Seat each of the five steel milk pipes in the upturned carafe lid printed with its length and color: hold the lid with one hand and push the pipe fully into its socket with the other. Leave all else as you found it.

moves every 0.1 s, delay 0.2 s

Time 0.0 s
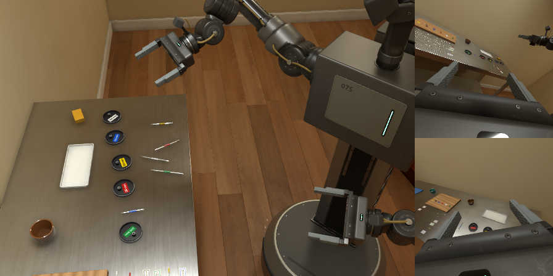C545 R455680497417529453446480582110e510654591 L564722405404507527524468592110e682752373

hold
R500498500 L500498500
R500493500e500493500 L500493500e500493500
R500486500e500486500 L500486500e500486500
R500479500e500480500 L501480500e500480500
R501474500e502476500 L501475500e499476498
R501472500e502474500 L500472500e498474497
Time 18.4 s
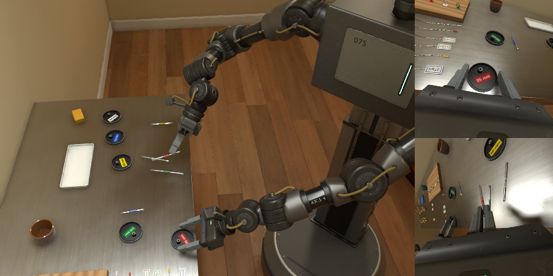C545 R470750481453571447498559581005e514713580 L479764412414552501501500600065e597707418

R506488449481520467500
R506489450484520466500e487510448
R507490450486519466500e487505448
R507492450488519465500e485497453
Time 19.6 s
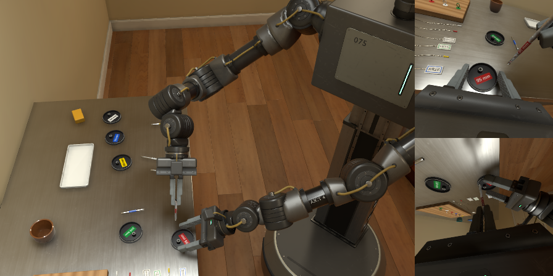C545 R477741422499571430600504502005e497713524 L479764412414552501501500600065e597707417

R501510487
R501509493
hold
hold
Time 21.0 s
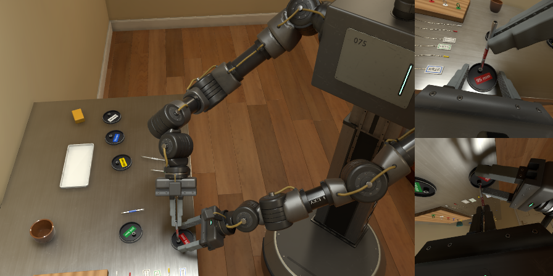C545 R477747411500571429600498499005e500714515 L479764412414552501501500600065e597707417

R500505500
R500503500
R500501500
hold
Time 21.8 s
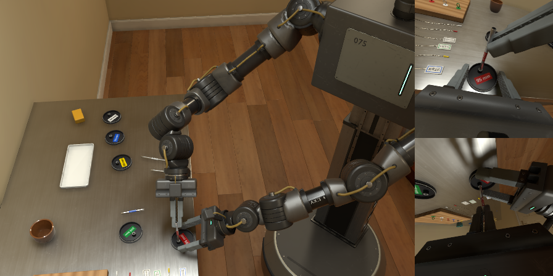C545 R477749411500571429600498499005e500715515 L479764412414552501501500600065e597707417

R500500499
R500500498500500501500
R500500495
R500499493500500501500
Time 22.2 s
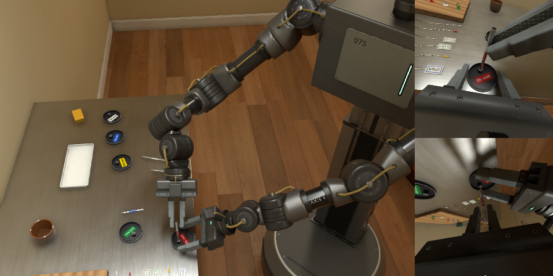C545 R478749411500571429600499499016e500715515 L479764412414551501501500600065e597707417

R500499494
R500500497
hold
hold
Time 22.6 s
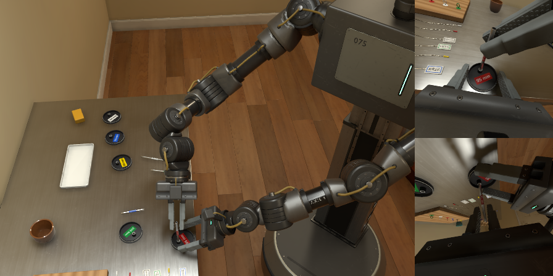C545 R477749409499571429600500499016e500714513 L479764412414551501501500600065e597707417

hold
R500500499500500500484
hold
hold
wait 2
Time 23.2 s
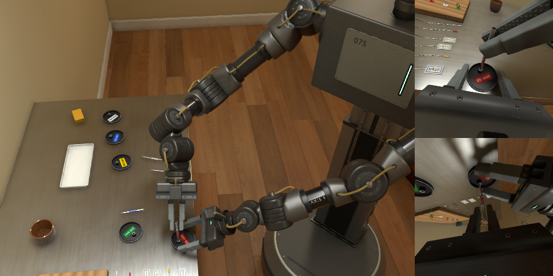C545 R477749409499571429600500499008e500714513 L479764412414551501501500600065e597707417

hold
R500501501
R500503501
R500505501
R500508501
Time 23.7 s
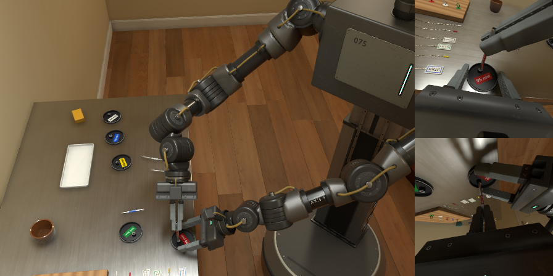C545 R477749409499570429600500499005e500714513 L479764412414551501501500600065e597707417

R500510500
R500511500
R500512500
hold
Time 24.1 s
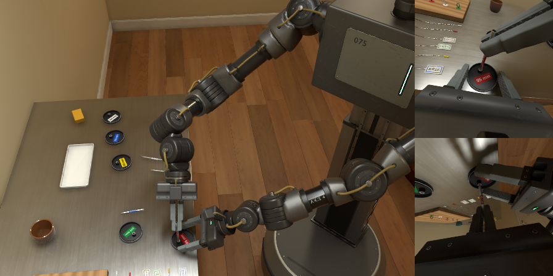C545 R477749409499570428600500499005e501715514 L479764412414552501501500600065e597707418

R500507501
R500504501
R500501501
R500500501
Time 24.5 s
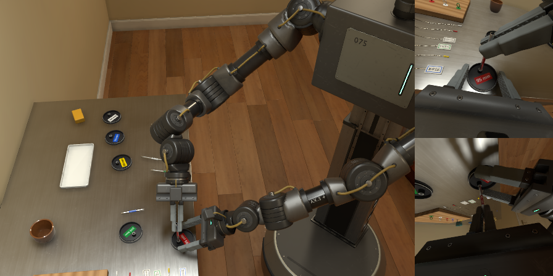C545 R478750409499570428600500499005e501715514 L479764412414552501501500600065e597707418

R500499501
hold
hold
L500502500500500500527
hold
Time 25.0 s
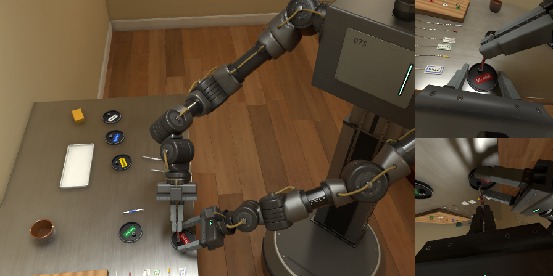C545 R478750409499571429600500499005e501715513 L479764412414551501502500600065e597707417

hold
L499499500
hold
hold
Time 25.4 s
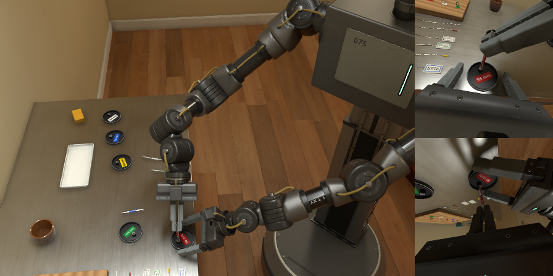C545 R477750409499571429600500499005e501715513 L479765412414551502502500600092e597707418

R499496501 L504498500
R496489504 L511494500500499500500
R488484512500502500500 L521490501500498500500
R479483521500505500500 L532485503500497501500
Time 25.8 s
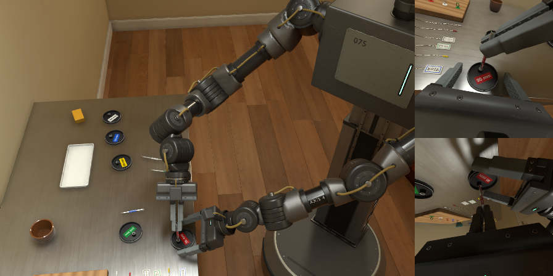C545 R477750409499571429600500499005e501715513 L479765412414551501502500600092e598707417

R470483530500508500500 L540482506500497501500
R461487538500512500500 L548479508500496501500
R455490544500514500500 L552476510500495501500
R452496547500515500500 L556475510500495501500
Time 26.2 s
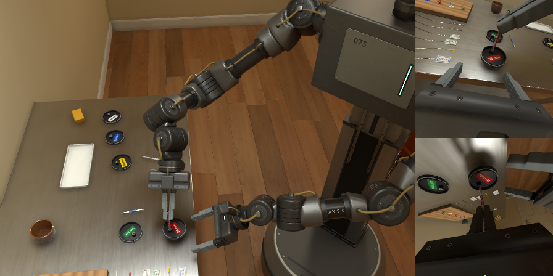C545 R470744416495571430600500493005e497712519 L490760413414551498498500600092e613719406

R452497547500515501500 L556475510500496501500
R451502548500516500500 L556476510500496501500e545515489
R453505546500516500500 L553477510500495501500
R456509544500515500500 L547479509500495501500
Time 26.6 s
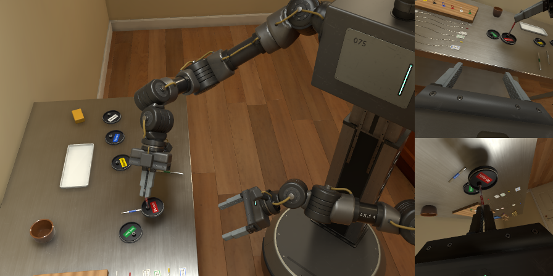C545 R452741434481571432596500473005e494710532 L511750417414550492491500600092e633727398

R460512540501513501500 L540482508500496501500
R468515532501510501500 L528488506
R477517522500507500500 L518493503
R486515513500504500500 L508496501500499500500
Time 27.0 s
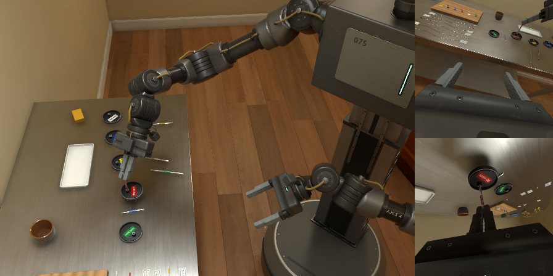C545 R434744452468571437589500455005e494708542 L531741420414549487485500599092e647731395

R494512506
R498506502
hold
hold
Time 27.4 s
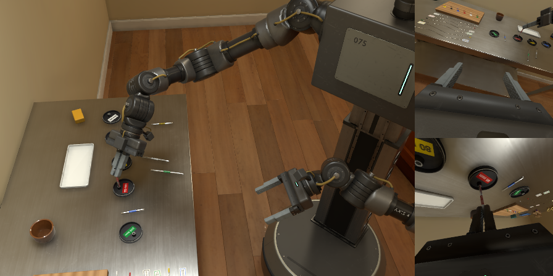C545 R427750458464571439586500449005e495708545 L535739421414549486484500599092e650731394

hold
R501501500500500500540
R501501501500500500540
R501500501500500500540
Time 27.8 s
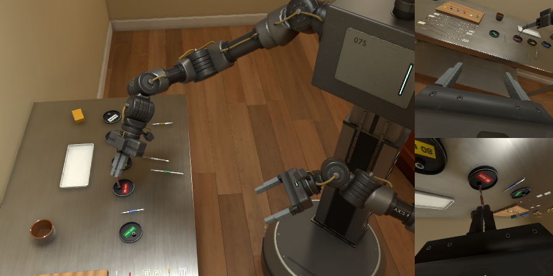C545 R427750458464571439586500449005e495709545 L535739421414549486484500599092e650731394

R501498501500500501540
R501495501502498504540
R501489501505494509540
R502478501510488516527
